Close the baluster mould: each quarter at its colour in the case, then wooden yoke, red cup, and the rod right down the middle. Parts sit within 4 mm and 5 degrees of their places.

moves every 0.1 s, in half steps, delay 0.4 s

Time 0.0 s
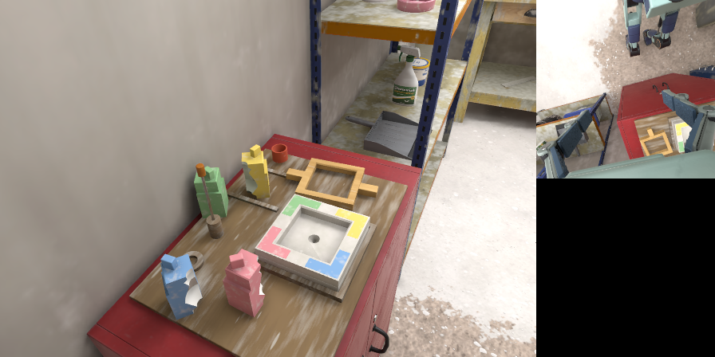C539 R624597405500600500451500413138e651531322

hold
B504500500
B513499500
B526497500
B539496501
B549496501
B556495501
B560495500
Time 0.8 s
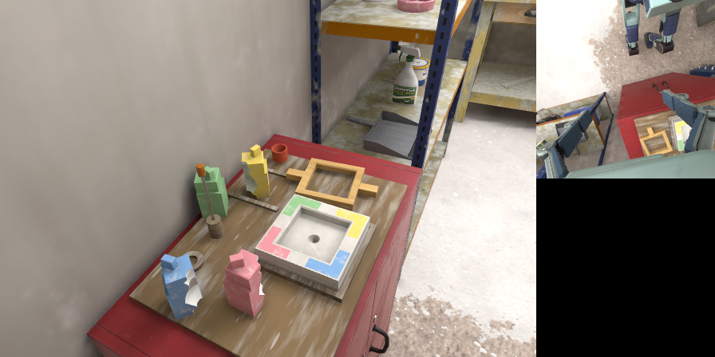C539 R621596407499600501450500413138e649531323

B562494500
B560494501
B556495501
B548496501
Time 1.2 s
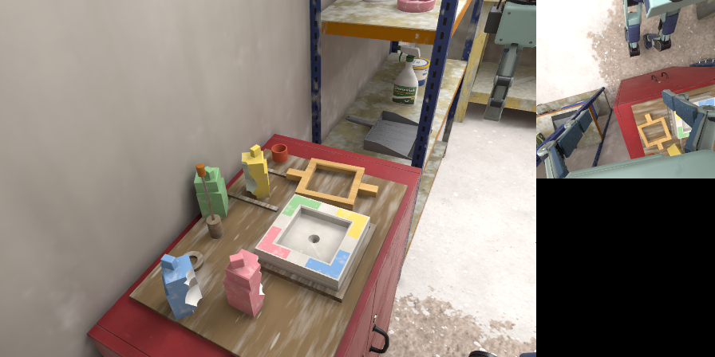C539 R603597420499600501451500413138e632531334

B539497500
B527498500
B514499500
hold
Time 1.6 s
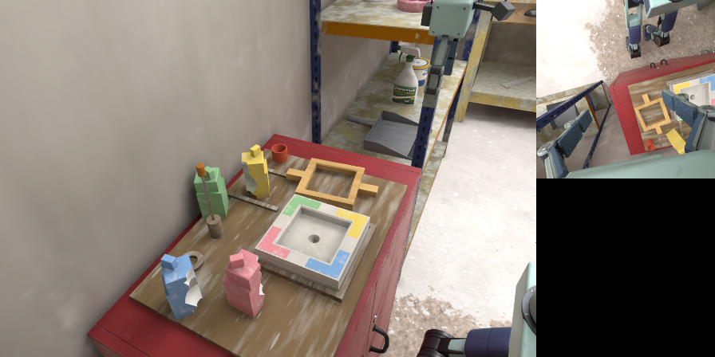C539 R581597435500600500451500413138e610531350

hold
hold
hold
hold
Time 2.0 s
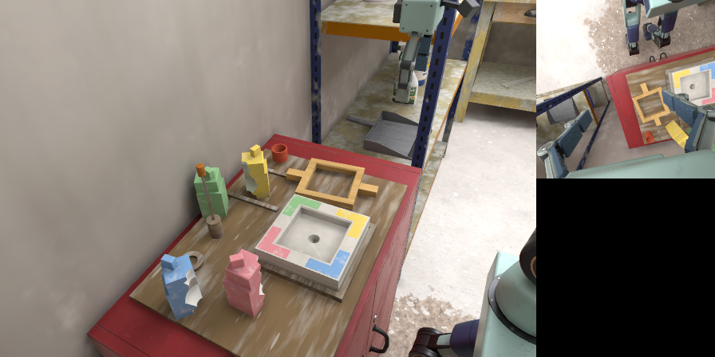C539 R572597441500600500451500413138e599531357

hold
R486502497500502500460
R468506496501502502460
R440512493502504504460
R419518489502506504460
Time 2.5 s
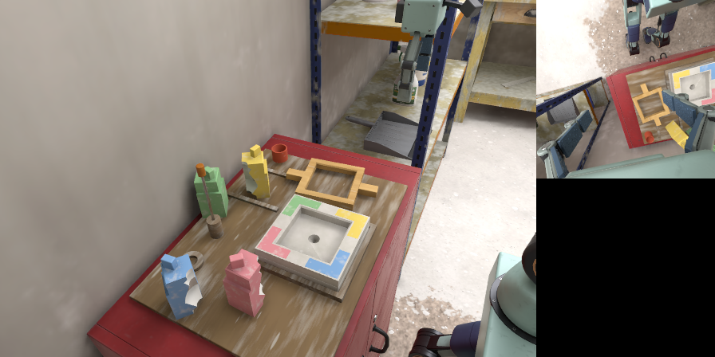C539 R573597440500600500451500413138e600531357

R403520487504506505460
R396520486504506505460
R396520486504508505460
R394520487503508507464
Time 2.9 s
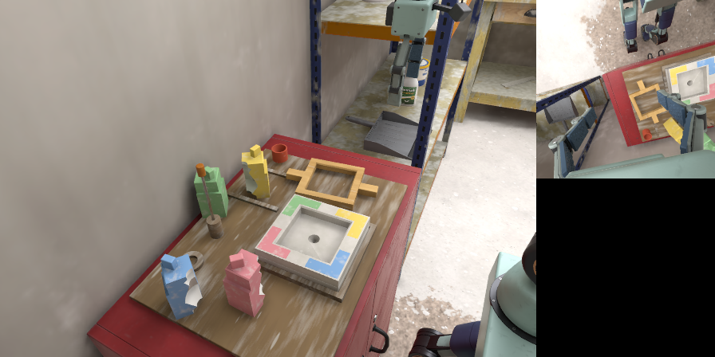C539 R566598439498600501449500414117e598531357

R396520486503508507500
R399520487505508507500
R396522486505506507500
R396522486505506507500
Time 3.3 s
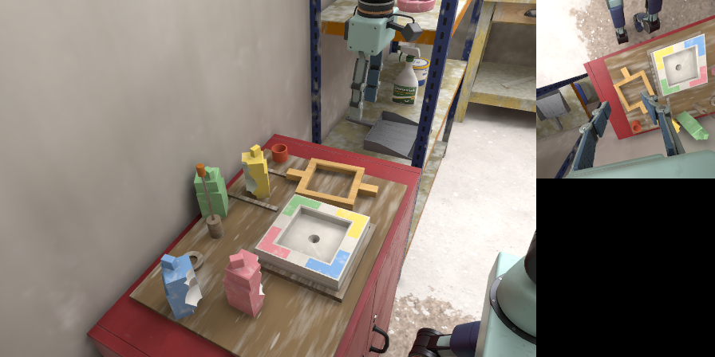C539 R544602436496600504445501417060e592532359

R396520486502508506500
R396520486502508506500
R394522487505506507500
R397522488505506507500
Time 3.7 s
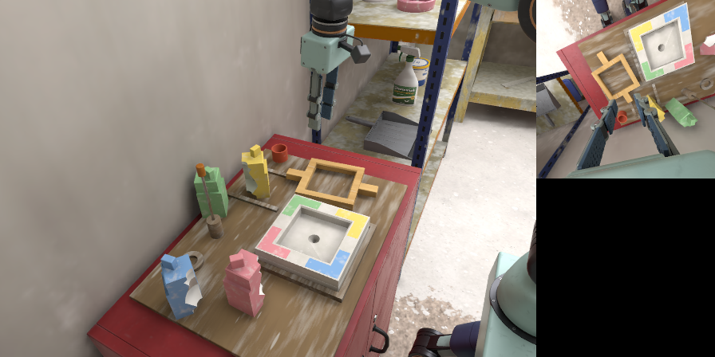C539 R521607433492599507440501420038e584534362

R396520486505508507500
R396522486505508507500
R400522484505506507500
R403524483504506505500
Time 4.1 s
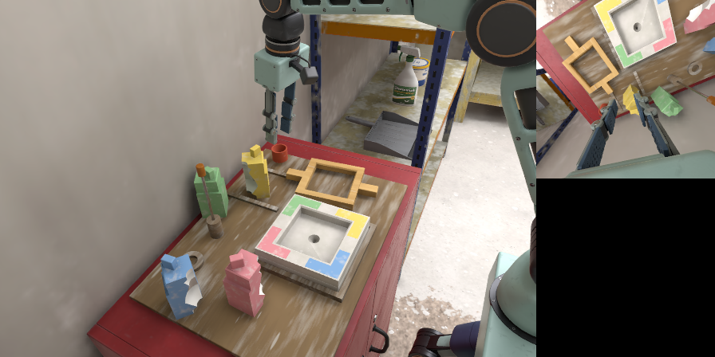C539 R498611430489599510436500423038e571540365

R418524481504506505500
R434524483
R457518486502502504500
R476514491
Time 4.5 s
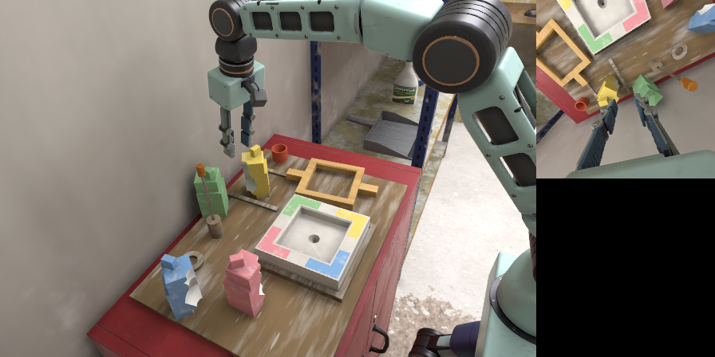C539 R475616426486598514431500427038e557548367

R491506495
hold
hold
hold
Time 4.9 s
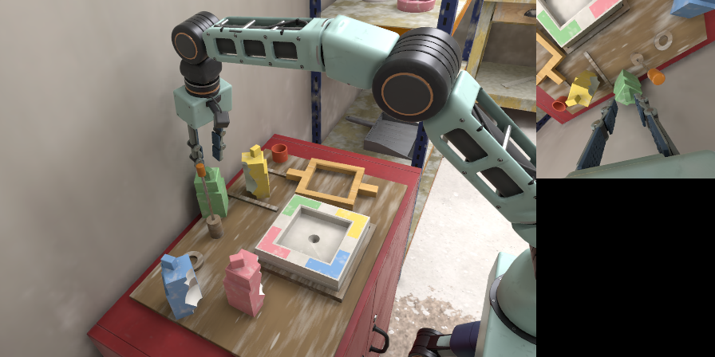C539 R460621422485598516429501430038e547557367

hold
R503516501
R503532503
R503532501501500502500
R502522499
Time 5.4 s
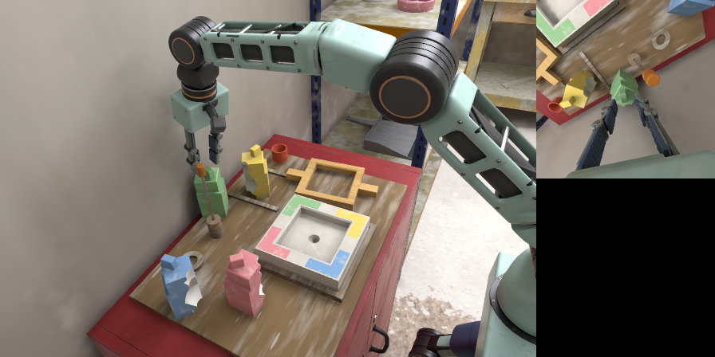C539 R459622421484597516429500430038e547557367

R502510499
hold
hold
R500498500
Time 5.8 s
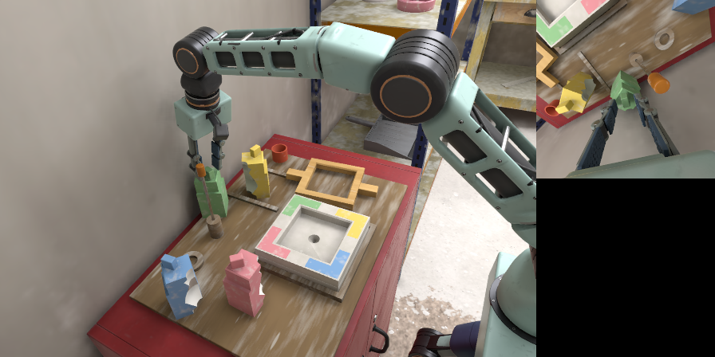C539 R460627422484597516429500430038e547556367

hold
hold
R500500500500500500461
hold
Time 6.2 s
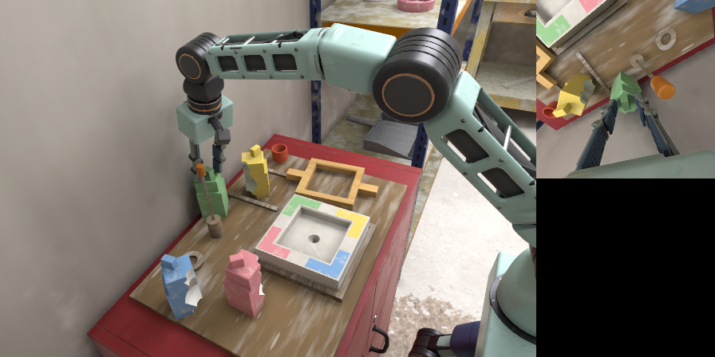C539 R460628422483597517429500430038e547556367

hold
hold
hold
hold
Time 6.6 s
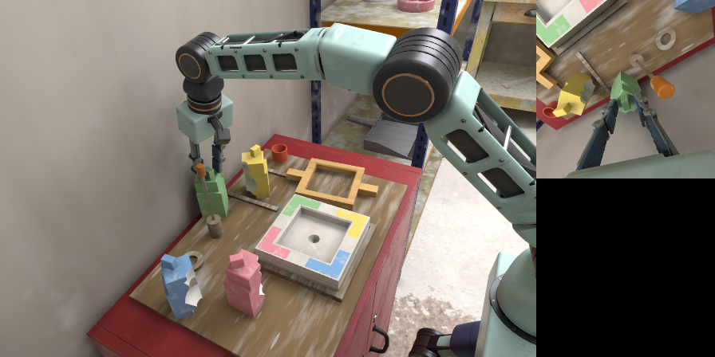C539 R460628422483597517429500430032e547556367

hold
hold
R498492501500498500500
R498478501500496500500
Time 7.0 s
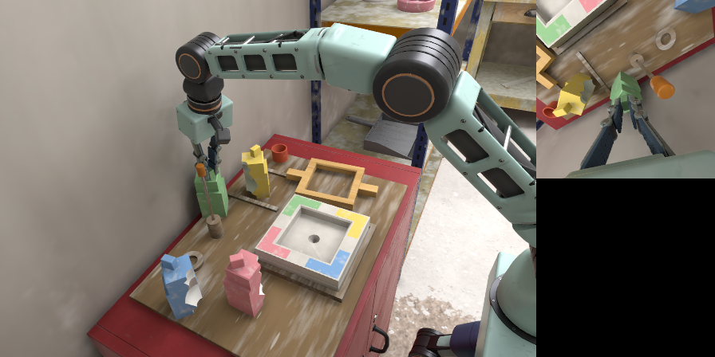C539 R460628422483597517429500430014e547556367

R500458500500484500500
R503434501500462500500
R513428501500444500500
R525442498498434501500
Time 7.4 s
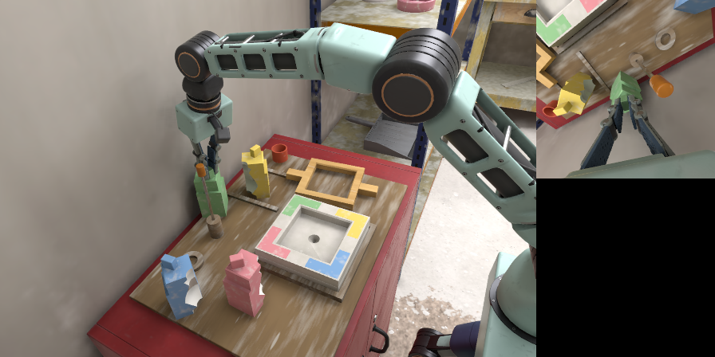C539 R460627422483597516430500429013e547556367

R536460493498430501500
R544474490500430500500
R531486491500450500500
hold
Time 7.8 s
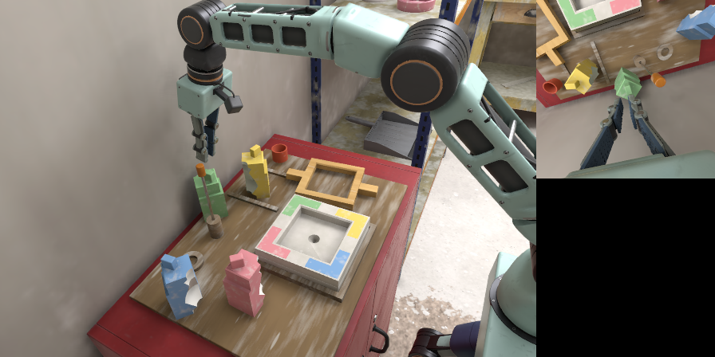C539 R461614422479597511456500410011e550554370

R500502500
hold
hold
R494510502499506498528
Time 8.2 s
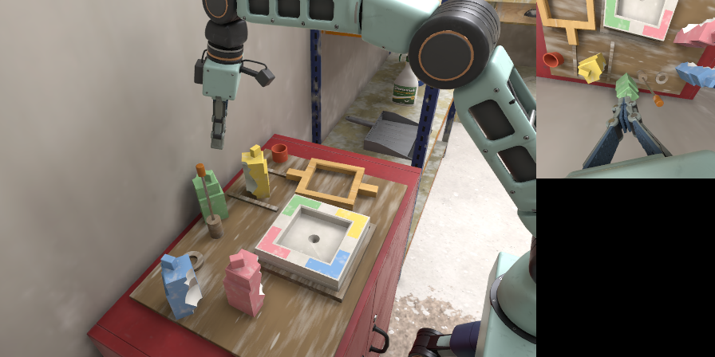C539 R469609420476597501496500400000e559549373

R486522504501514497500
R470532506499530494500
R459536507498544490500
R460538502497544488500
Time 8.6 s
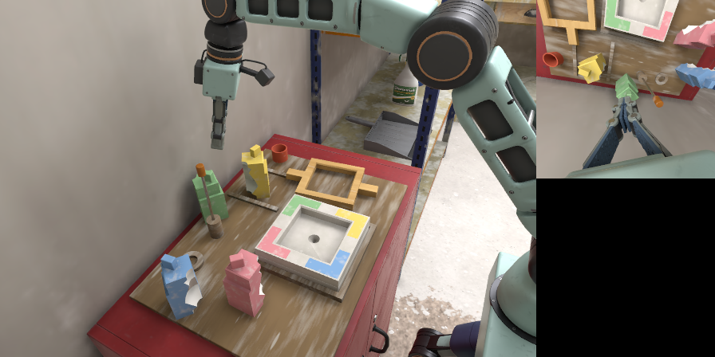C539 R469609420477597501496500400000e559549373

R467534494498538490500
R482524493500526496500
R490518491499516498500
R498508494499508498500
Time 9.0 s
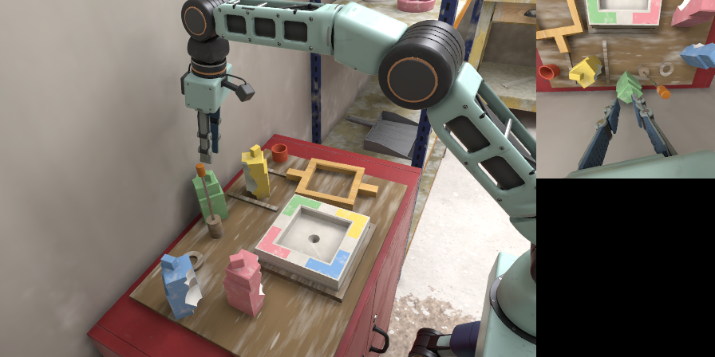C539 R462616421483598505471500404028e551556374

hold
hold
hold
R500518500501500502500
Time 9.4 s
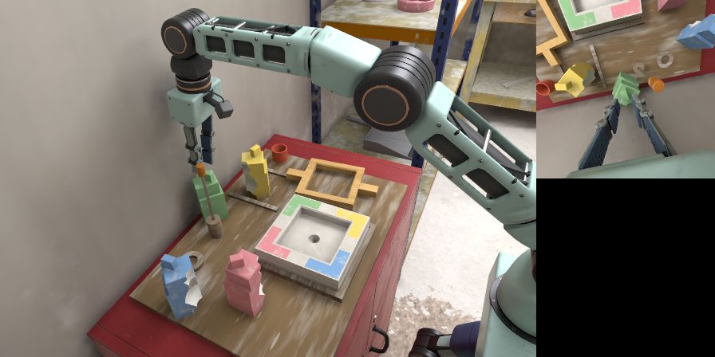C539 R458621420488599507454500411028e543564374

R500536500
R500536500
R498524501
R500512500
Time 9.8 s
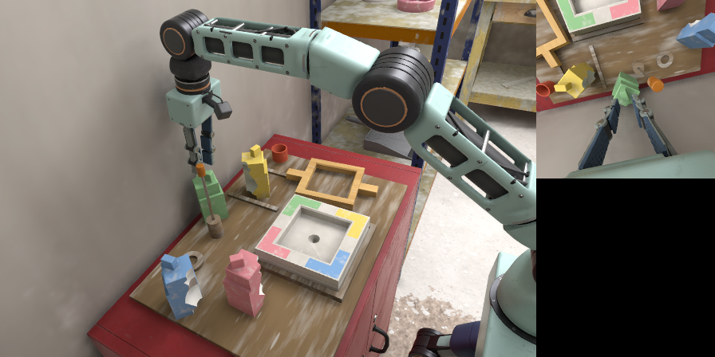C539 R458621420488599507454501411028e542564374

R500504500
hold
hold
R500500500498500501472
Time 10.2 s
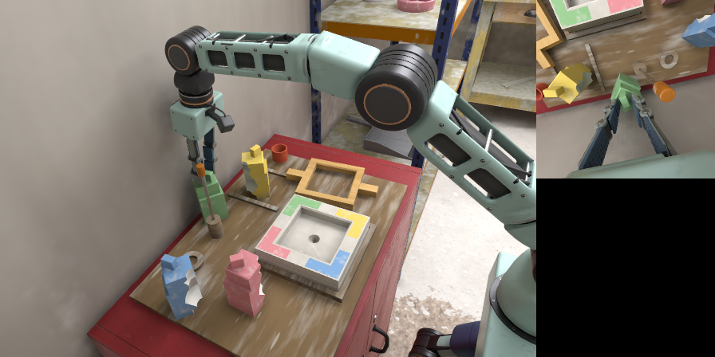C539 R458628420488599507454501411028e543563373

hold
hold
hold
hold
hold
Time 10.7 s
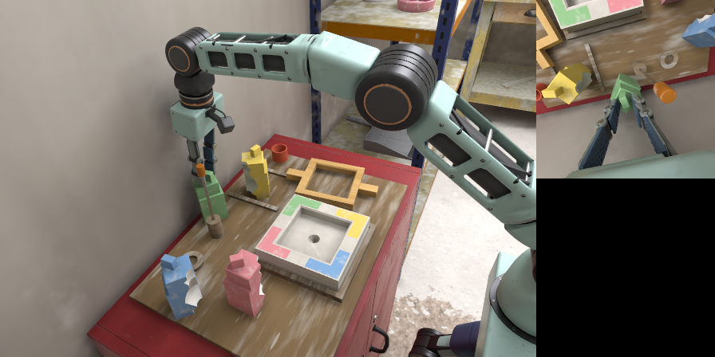C539 R458628420488599507454500411027e543563373

R501498502
R499488503500498500500
R500472504500492500500
R508454509501474502500
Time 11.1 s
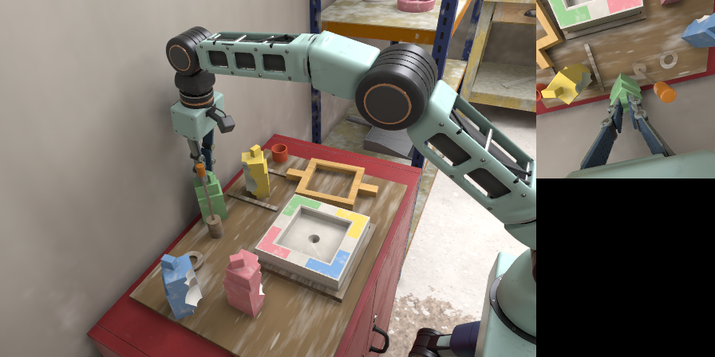C539 R458628420488599506454500411014e543563373

R522444517501454502500
R542450517500442500500
R557468511500434500500
R564480501500430500500
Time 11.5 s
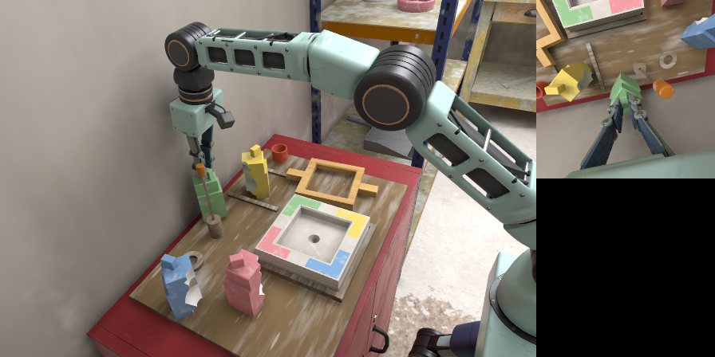C539 R458626420488599506456500410013e543564374

R565484494500428500500
R564488486500428500500
R560490478499430498500
R558492473499430498500
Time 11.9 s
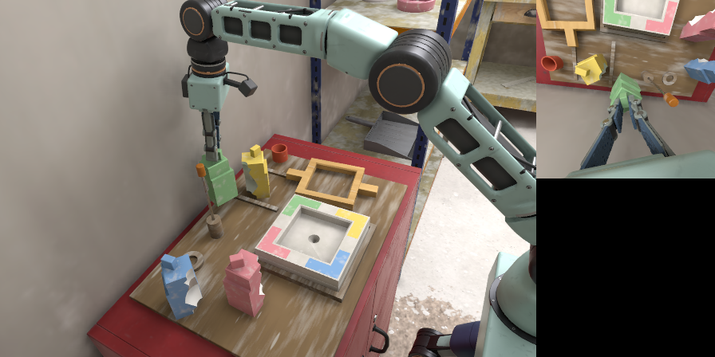C539 R466616423486599501496500400013e550558378

R556494469499430498500
R559496466500430500500
R560498463500430500500
R559498464499430498500
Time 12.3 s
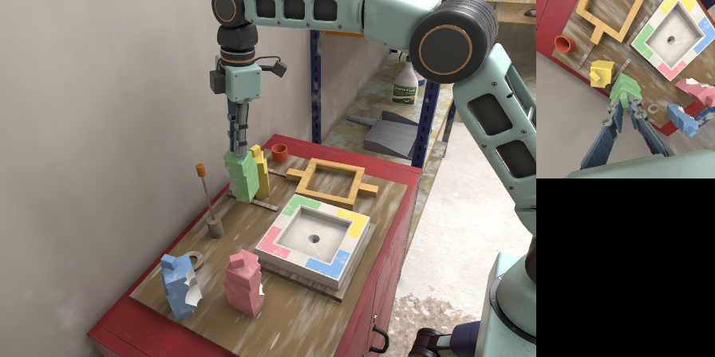C539 R480613421487599494548501412013e562549377

R556498463499430498500
R556498463498432501500
R556496463498434501500
R549498468499440498500
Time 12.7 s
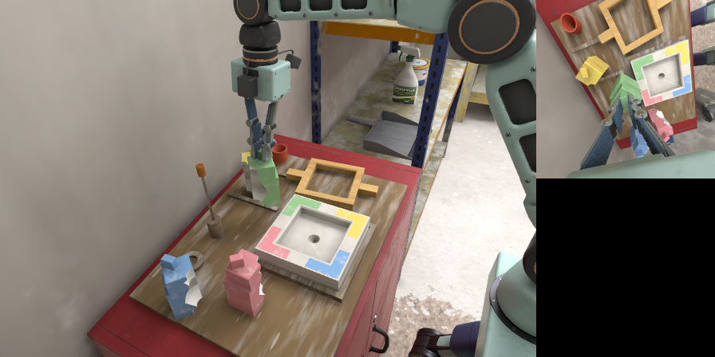C539 R493613414492599488586501449013e572542374

R539502475499452498500
R527506482499466498500
R518506490500480500500
R507502497
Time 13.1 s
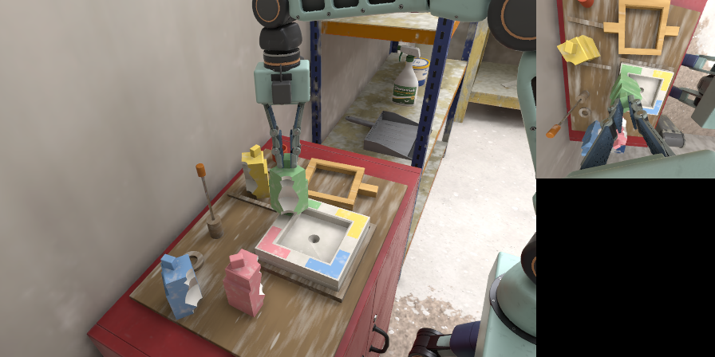C539 R506613406499599486600501499013e580537370

R502500499500498500500
hold
hold
R501506497502500499500
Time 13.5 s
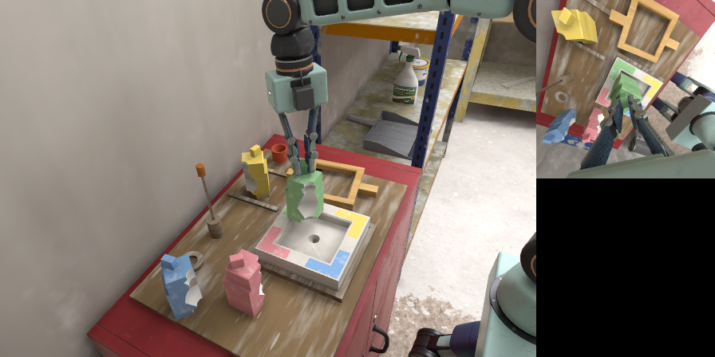C539 R512614401504599486597500526013e584535366

R501514497
R501518497503498501500
R502520499
R500524500
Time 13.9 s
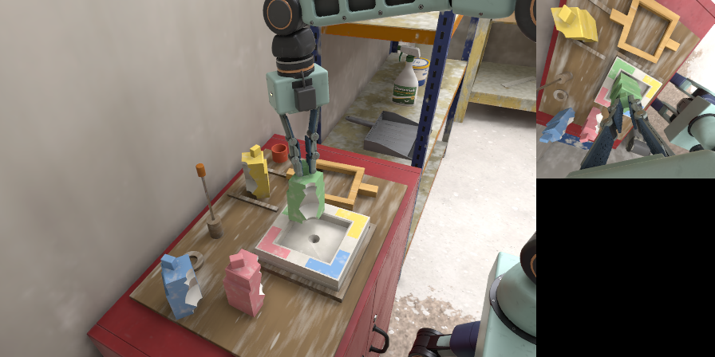C539 R512614401504599486596500527013e584535366

R500526500
R500522500
R502516499
R500508500
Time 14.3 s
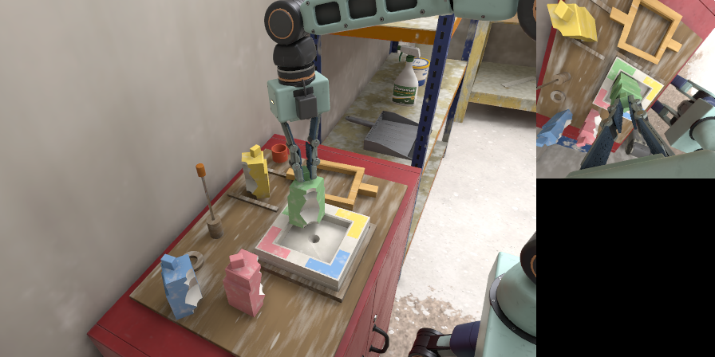C539 R513618401504599488596500528013e585535366

hold
hold
R500500500
hold
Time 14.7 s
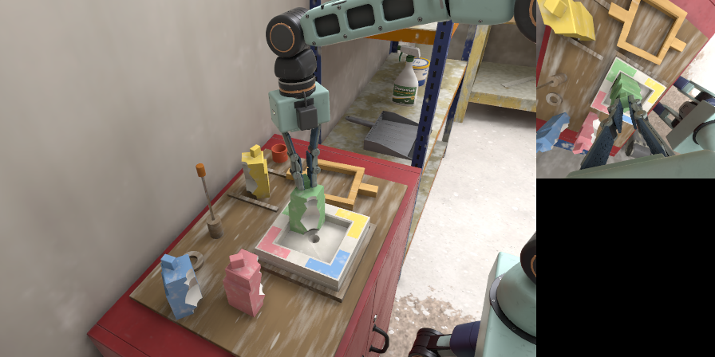C539 R513623401504599488596500528013e584535366

hold
hold
R500500500500500500525
R500502500
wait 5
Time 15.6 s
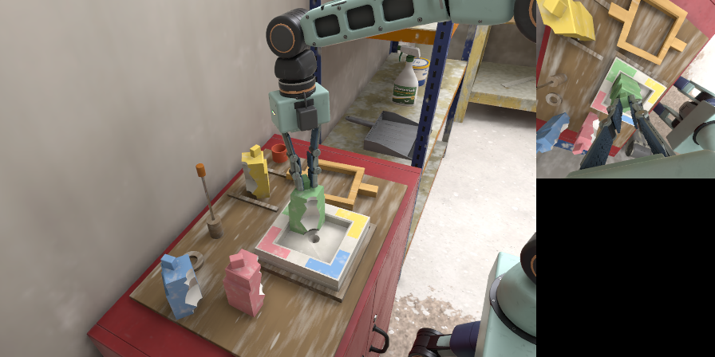C539 R513623401504599488596500528021e584535366

hold
R500494500
R501480502500502500500
R499464498502514499500
R496448491504534500500
R485448476504552500500
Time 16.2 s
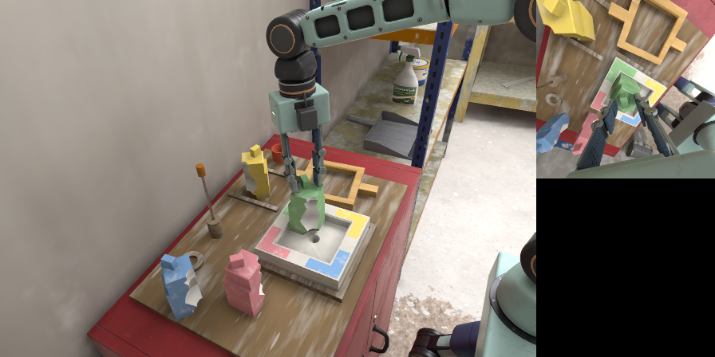C539 R513623401504599488596500528038e584535366

R468470457504566500500
R451498441506572498500
R441512428506574498500
R437520425506574498500
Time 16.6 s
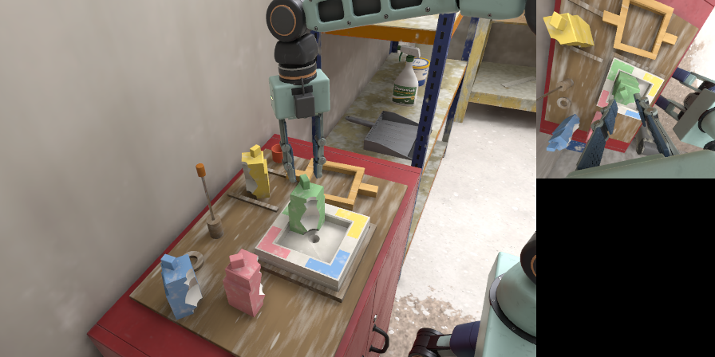C539 R512614399501599490599500510038e586534364

R436522421506574498500
R436520421505574496500
R436520423505574496500
R440522426503570497500
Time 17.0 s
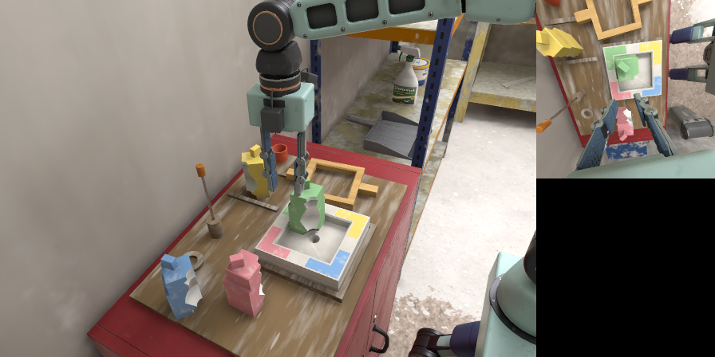C539 R501614386498600494591500457038e585534359

R449522437501560497500
R460518452501548497500
R473514468502532499500
R486510482500518500500
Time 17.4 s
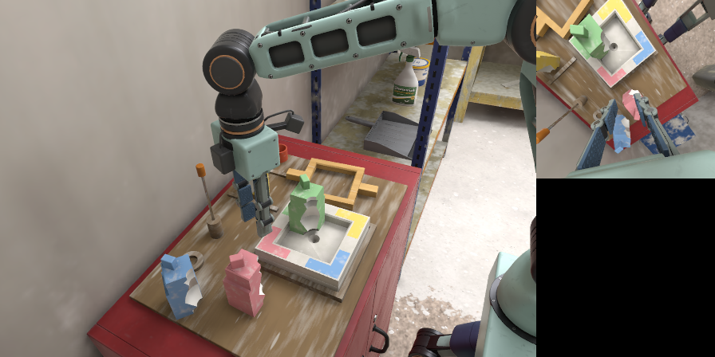C539 R487618368499600499554500416038e575536357

R495504493
R500502500
hold
R500500500500500500500
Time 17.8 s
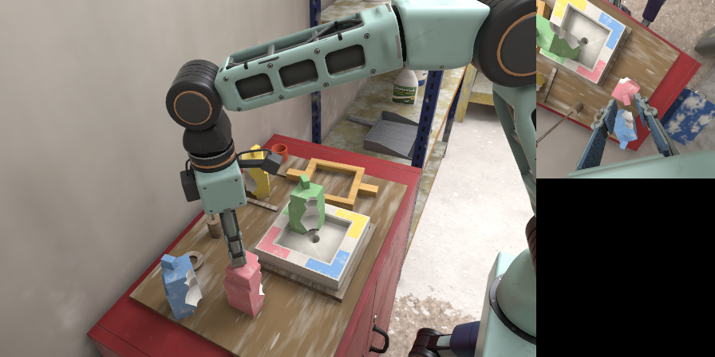C539 R480622359501600501526500403038e566540355

R500500500
R500506500
R501522502501500502500
R501532502
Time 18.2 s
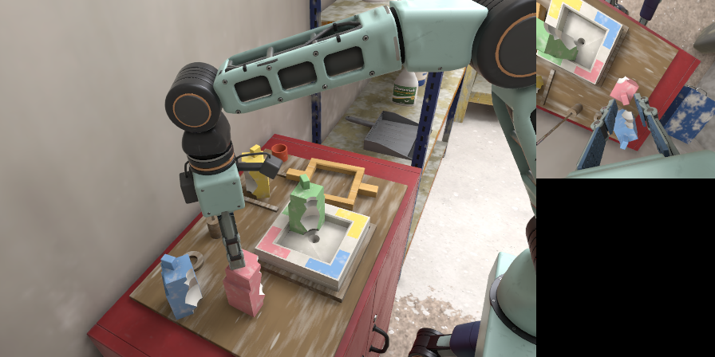C539 R480622358501600500524500403038e565540355

R500528500501500502500
R500520500
hold
hold
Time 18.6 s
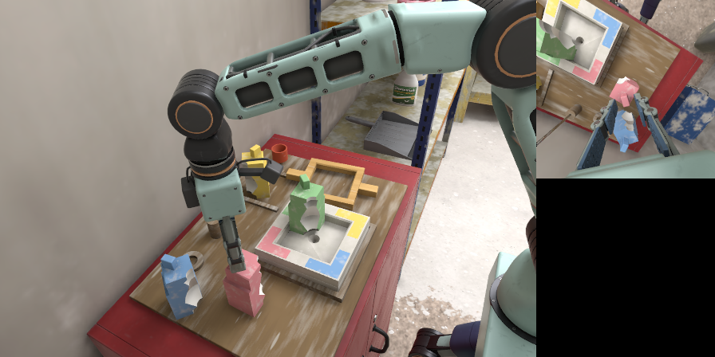C539 R479626359500600500524500403038e565540355

hold
R500500500500500500461
hold
hold
